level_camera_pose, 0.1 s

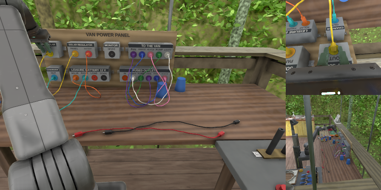R -538 173 861, -2 85 53, -100 0 -4, 24. Base. Camera 443, 1 46 89, 100 -2 0
R365543465498585553400500496024 B500500500

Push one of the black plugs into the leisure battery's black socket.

R370540458494585552401500488024
